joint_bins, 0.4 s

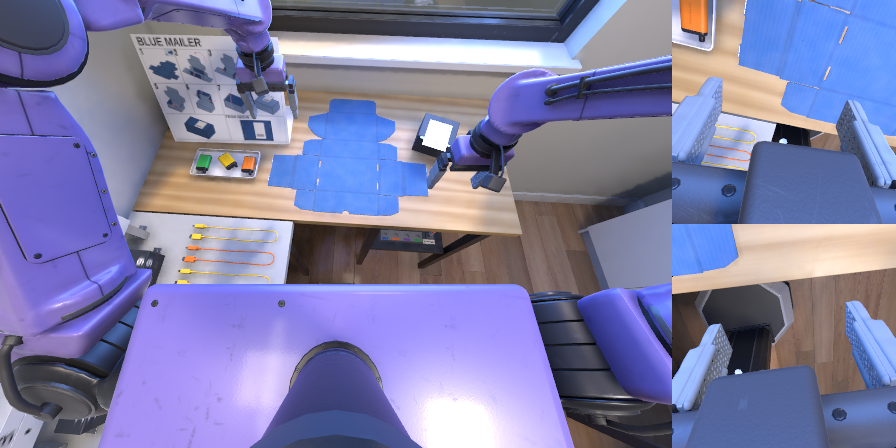R joints 169 26 4 130 -23 -54 41, 387 -271 215, 0 0 -100, 0 -100 0, 94. L joints 139 -2 13 80 11 -71 35, 577 156 237, 0 0 -100, 0 -100 0, 94. Torso joints 771. Base. Head 0 69. Camera 107 0 661, 36 0 -93, 0 -100 0

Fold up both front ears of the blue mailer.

127 128 129 127 128 128 128 255 128 128 128 128 128 128 128 255 128 155 127 112 128 128
